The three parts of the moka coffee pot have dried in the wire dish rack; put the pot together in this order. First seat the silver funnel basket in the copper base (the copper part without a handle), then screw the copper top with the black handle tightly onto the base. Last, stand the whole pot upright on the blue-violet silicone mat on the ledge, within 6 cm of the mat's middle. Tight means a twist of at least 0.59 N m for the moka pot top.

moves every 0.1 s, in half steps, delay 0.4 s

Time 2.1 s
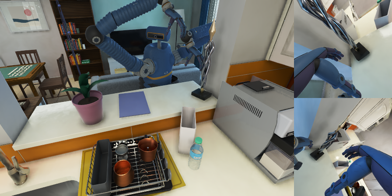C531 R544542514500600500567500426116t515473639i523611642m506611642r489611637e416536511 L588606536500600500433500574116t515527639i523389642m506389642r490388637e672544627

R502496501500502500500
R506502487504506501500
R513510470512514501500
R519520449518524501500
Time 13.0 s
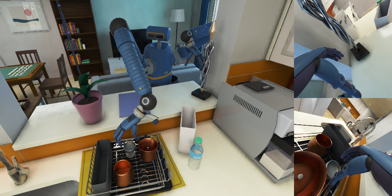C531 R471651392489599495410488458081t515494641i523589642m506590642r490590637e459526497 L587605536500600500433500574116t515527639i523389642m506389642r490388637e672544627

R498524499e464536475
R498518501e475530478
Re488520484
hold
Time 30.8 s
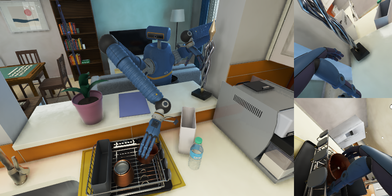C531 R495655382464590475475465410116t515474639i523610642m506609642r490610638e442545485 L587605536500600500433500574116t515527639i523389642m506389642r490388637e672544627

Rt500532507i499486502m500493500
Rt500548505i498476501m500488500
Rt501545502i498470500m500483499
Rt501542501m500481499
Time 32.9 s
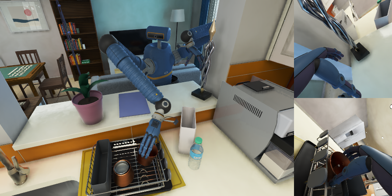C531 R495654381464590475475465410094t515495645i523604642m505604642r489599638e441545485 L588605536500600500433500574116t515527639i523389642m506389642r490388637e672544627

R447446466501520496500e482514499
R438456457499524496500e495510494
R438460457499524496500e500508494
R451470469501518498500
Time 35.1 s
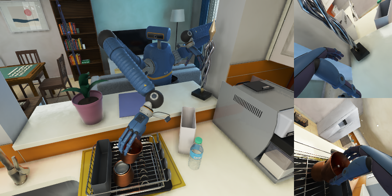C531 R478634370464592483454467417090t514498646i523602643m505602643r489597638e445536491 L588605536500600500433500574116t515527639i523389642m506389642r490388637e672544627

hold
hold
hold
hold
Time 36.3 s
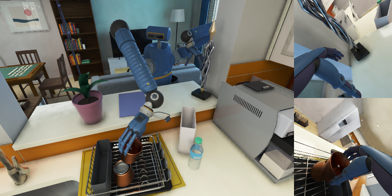C531 R477634369465592483454468417090t514498646i523602643m505602643r489597638e458528495 L588605536500600500433500574116t515527639i523389642m506389642r490388637e672544627

R471502485497496480500e458526494
R491494495498498491500e483514493
hold
hold
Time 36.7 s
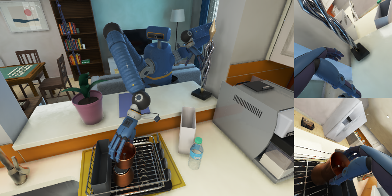C531 R468637363486598484451479415089t514498646i523602643m505602643r489597638e443534495 L587605536500600500433500574116t515527639i523389642m506389642r490388637e672544627

Rt502539501m502483499
hold
hold
R499496504
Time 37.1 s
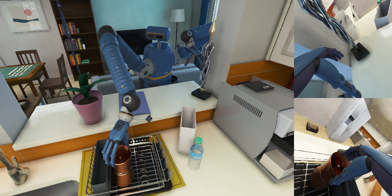C531 R466638361493598483451482415089t514498646i523602643m505602643r489597638e440534495 L588605536500600500433500574116t515527639i523389642m506389642r490388637e672544627

hold
R501494504
hold
hold
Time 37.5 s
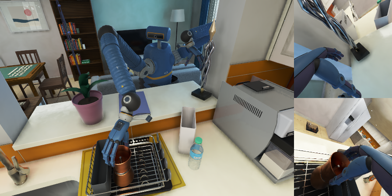C531 R465638361493598483451482415090t514497646i523602642m505602643r489597638e440535495 L587605536500600500433500574116t515527639i523389642m506389642r490388637e672544627

hold
R499500502502500501500e493518488
R501504502e486526483
R501508502e480528482
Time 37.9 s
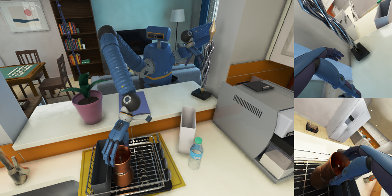C531 R466638361493598483451482415090t514497646i523602642m505602643r489597638e440535495 L588605536500600500433500574116t515527639i523389642m506389642r490388637e672544627

R501506502e480526484
R501504504500500500500e480526484
R501506504500502500500e482530484
R503504503500512500500e492530479
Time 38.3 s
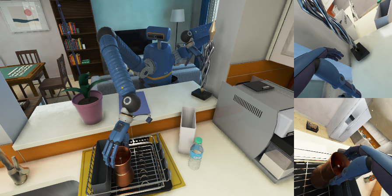C531 R466640361492598484451482415090t514497646i523602642m505602643r489597638e437538494 L588605536500600500433500574116t515527639i523389642m506389642r490388637e672544627

R504504501502524501500
R504502501502534499500
R504502499502538499500e531522465
R502502499502538499500e518534461
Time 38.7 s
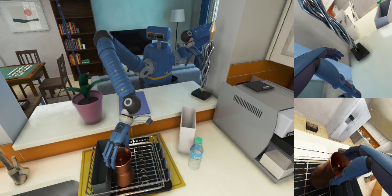C531 R466641361491598484448481416090t514497646i523603642m506602643r489597638e433542492 L588605536500600500433500574116t515527639i523389642m506389642r490388637e672544627

R500502500502538501500
R500504500502538499500
R504504501502538499500
R504504499502538499500e534534462
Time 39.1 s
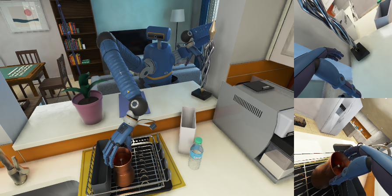C531 R467641360488598486429482432090t514497646i523603642m506602643r489597638e439544487 L588605536500600500433500574116t515527639i523389642m506389642r490388637e672544627

R504504499502538499500e522544461
R501504498502538499500
R501504498501538498500
R502504499501538498500
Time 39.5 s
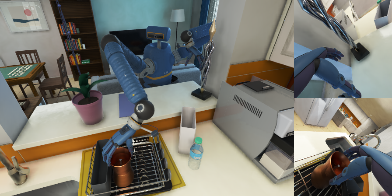C531 R467641360484598490413482454090t514498646i523603642m506602643r489597638e447547482 L588605536500600500433500574116t515527639i523389642m506389642r490388637e672544627

R502504501502538499500
R500504500502538499500
R501504498501540498500
R501506498501540498500
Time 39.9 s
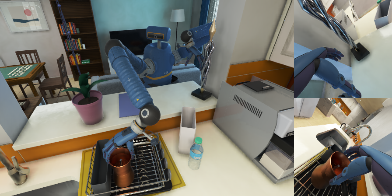C531 R467641359483598494404482480090t514498646i523603642m506602643r489597638e454552476 L587605536500600500433500574116t515527639i523389642m506389642r490388637e672544627

R501506498501538498500
R499506498501538498500
R499506498501538498500
R499506498501538498500
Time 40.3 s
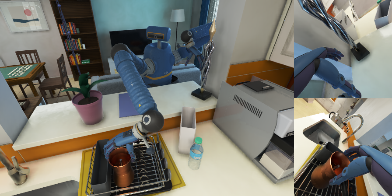C531 R468641358482598500402482508090t514498646i523603642m506602643r489597638e462558470 L588605536500600500433500574116t515527639i523389642m506389642r490388637e672544627

R498506499501538498500
R498506499501538498500
R498506499501538498500
R496506499501534498500
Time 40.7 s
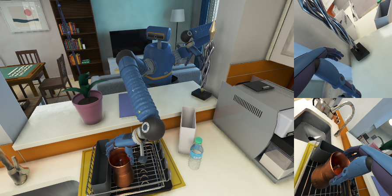C531 R468641357483598505408482534090t514498646i523603642m506602643r489597638e469566465 L588605536500600500433500574116t515527639i523389642m506389642r490388637e672544627

R496506501501528498500e538560476
R499506504500516500500
R501506504
R501506504
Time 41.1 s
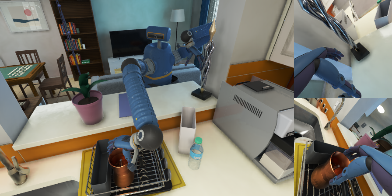C531 R467641357485598510420482557090t514498646i523603642m506602643r489598638e475577459 L588605536500600500433500574116t515527639i523389642m506389642r490388637e672544627

hold
R501504504
R503494505
R503482505e518508497
R505464506e529500500
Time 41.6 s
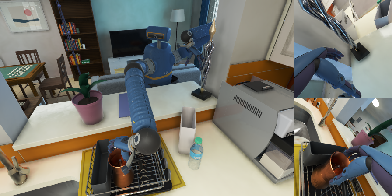C531 R467641356485598511424482563090t514498646i523603642m506602643r489597638e478580458 L587605536500600500433500574116t515527639i523389642m506389642r490388637e672544627

R506450508e537498500
R505450510i497468500m501482500e534502499
R504460509e528512496
R502476507e521518494
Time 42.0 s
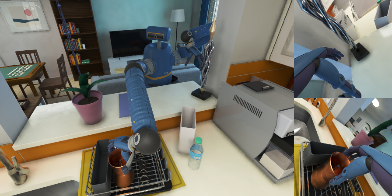C531 R467639356485598511424482563090t514497646i523603643m506602643r489597638e480578459 L587605535500600500433500574116t515527639i523389642m506389642r490388637e672544627

Re513524491
hold
hold
hold
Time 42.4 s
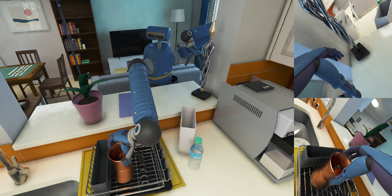C531 R468632357486598510424482563090t514497646i523603643m505602643r489597638e485574460 L588605536500600500433500574116t515527639i523389642m506389642r490388637e672544627

hold
R502490509
R501490511
hold
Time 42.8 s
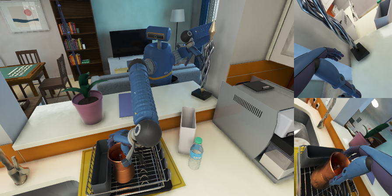C531 R468633357486598511424482563090t514497646i523603643m505602643r489597638e484574460 L587605536500600500433500574116t515527639i523389642m506389642r490388637e672544627

hold
hold
hold
R503480511500494500500
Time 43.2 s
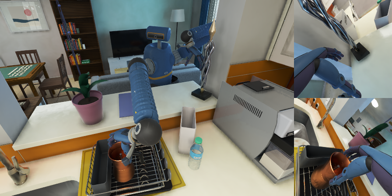C531 R468632357485598511424482563090t514497646i523603643m505602643r489597638e484573461 L588605536500600500433500574116t515527639i523389642m506389642r490388637e672544627

R507464519500486500500
R512442529498478499500
R516428538498470499500
R519418541500466500500e470424545
R517420540500464500500e454436543
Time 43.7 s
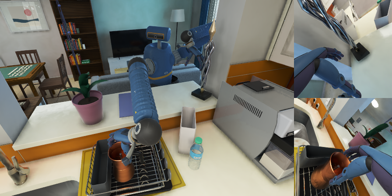C531 R468631358485598511422482560090t514497646i523603643m505602643r489597638e483568463 L588605536500600500433500574116t515527639i523389642m506389642r490388637e672544627

R517424540500462500500e447442545
R518428545500464500500e441448545
R521434550501464498500e435454546
R523440557501464498500e439454551
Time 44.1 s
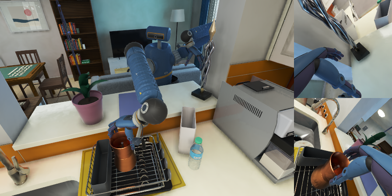C531 R472616365483598506411482541090t514497646i523603643m505602643r489597638e475548474 L588605536500600500433500574116t515527639i523389642m506389642r490388637e672544627

R523448565499464496500e435460552
R525456570500464494500e418478547
R524464574500464492500e414488544
R524470576502464492500e426486547
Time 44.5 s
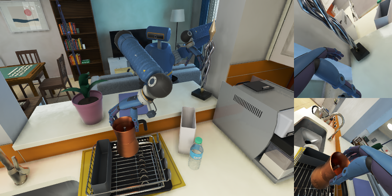C531 R476603374483598502403483515090t514497646i523603643m505602643r489597638e461536486 L587605536500600500433500574116t515527639i523389642m506389642r490388637e672544627

R525474578502464492500e434486549
R526474581502464492500e435488550
R526474581500464492500
R525474580500464492500
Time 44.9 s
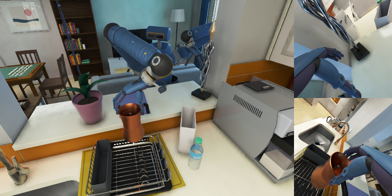C531 R481596388487599497402487488090t514497646i523603643m505602643r489597638e443530499 L588605536500600500433500574116t515527639i523389642m506389642r490388637e672544627

R522476581502464494500
R520480581502464494500 L498496501
R520482581500464492500 L482494497
R518482580498464491500 L462492493
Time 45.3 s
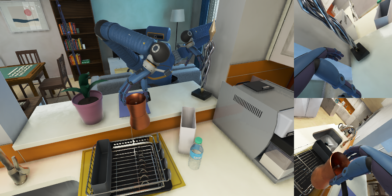C531 R487592404494600495408492462090t514497646i523603643m505602643r489597638e428528510 L588605536500600500433500574116t515527639i523389642m506389642r490388637e672544627

R514482581496466491500 L436488485
R513484583497466489500 L417484478499500502500e439470436
R513486585495464488500e426548533 L419484476495504509500
R511486584495464488500e426552531 L436486477493508517500
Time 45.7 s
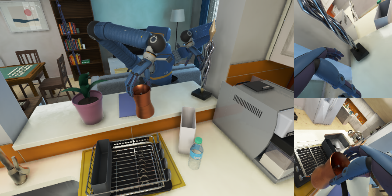C531 R492589421500600493421496439090t514497646i523603643m505602643r489597638e413532520 L585605535500600500433500574116t515527639i523389642m506389642r490388637e670542624

R513484585495466488500 L456488481490512526500
R515488586495466488500 L467490484487514532500
R513492585495466490500 L470492483486514533500
R508492586495466490500 L466492482488514534500
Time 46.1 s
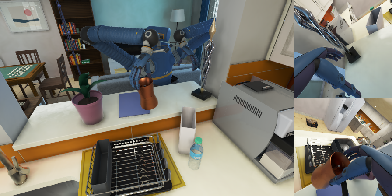C531 R495587438510599491440498420090t514498646i523603643m505602643r489597638e397541528 L568602530496600499434498575116t515527639i523389642m506389642r490388637e661539614

R505492583495464488500 L464492479488514534500
R505492583495464488500 L464494479486514533500
R505492583495466488500 L464494479486514533500
R509490584495466488500 L468494480486514533500
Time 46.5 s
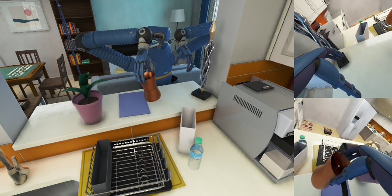C531 R498586455519598490462498408090t514497646i523603643m505602643r489597638e383556532 L560601525473596492443491582116t515527639i523389642m506389642r490388637e669549611

R511490584495464488500 L468492480486514533500e526566476
R509490584495464490500 L468494480488514534500e520568473
R507490583493466490500 L465494477488514534500e518572468
R508492581495466488500 L465494477486514533500e513576464
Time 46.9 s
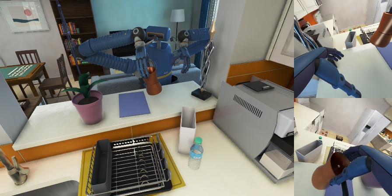C531 R500585472530595492487496401090t514497646i523603643m505602643r489597638e372574533 L550599519450586488455487588116t515527639i523389642m506389642r490388637e676563607

R508492579495466488500 L466496480487514532500e512576466
R508492573496468491500 L470496483489514530500
R507492556496476493500 L477496487491510522500
R505492539497484495500 L486496492494506515500
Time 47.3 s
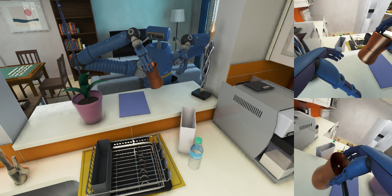C531 R502584490539592496512490401090t514497646i523603643m505602643r489597638e367591533 L542597514430570487468486594116t515527639i523389642m506389642r490388637e680577601

R502492521 L492496498
R500494508502498499500 L497496503499500504500
hold
R501494504
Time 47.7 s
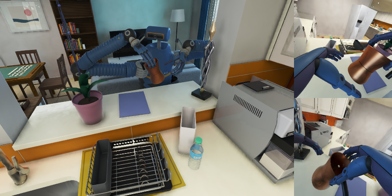C531 R504584503545589501532485406090t514497646i523603643m505602643r489597638e365600532 L535596510417555489479488597116t515527639i523389642m506389642r490388637e681589596

hold
hold
hold
R499496502
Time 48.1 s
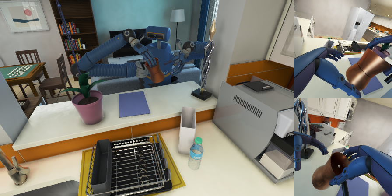C531 R504584505545589503533486407090t514497646i523603643m505602643r489597638e365600532 L535596510416553489480488597116t515527639i523389642m506389642r490388637e681590596

R500496500 L500496506
hold
hold
R501494504
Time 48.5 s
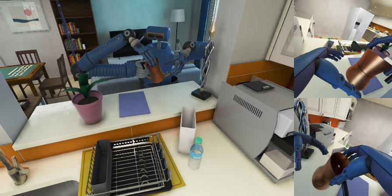C531 R504584505545589503533486407090t514497646i523603643m505602643r489597638e365600532 L535596510416553489480488597116t515527639i523389642m506389642r490388637e681590596

hold
L493500502
L479508500499500502500
L465520500499500504500
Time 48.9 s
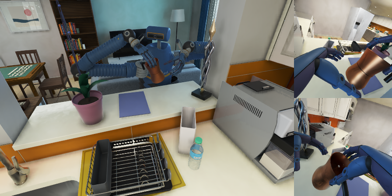C531 R504584504545589503533486407090t514497646i523603643m505602643r489597638e365600532 L535596510416553489480488597116t515527639i523389642m506389642r490388637e681590596

L451528498499500504500
L445532496499500504500e467516449
L440534497498500506500e464522446
L446530499
L458524500499500504500
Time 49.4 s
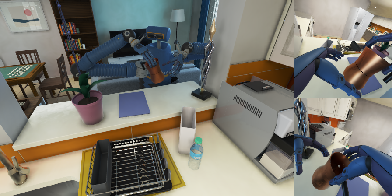C531 R504584504545589503533486407090t514497646i523603643m505602643r489597638e365600532 L529599509415551489480488597116t515527639i523389642m506389642r490388637e678592590

L475512501
L489506503
hold
hold
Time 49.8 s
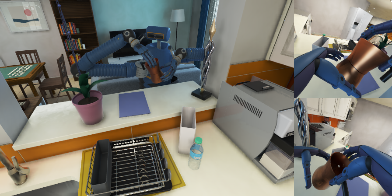C531 R504584504545589503533486407090t514497646i523603643m505602643r489597638e365600532 L517607508413549489480488597116t515527639i523389642m506389642r490388637e672597581

Lt500497501i500503500m500503500r500503500
L499496504t500494502i500507500m500507500r500507500
Lt500492502i500509500m500510500r500509500
Lt500491501i500510500m500510500r500510500
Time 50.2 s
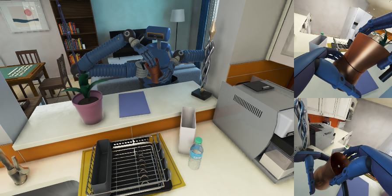C531 R505584504545589503533486407090t514497646i523603643m505602643r489597638e365600532 L515608507413548488481488597116t515527639i523389642m506389642r490388637e671598579

Lt500491502i500510500m500510500r500510500
Lt500492502i500511500m500510500r500511500
Lt500489500i500511500m500499500r500511500
Lt500496500i500505500r500499500
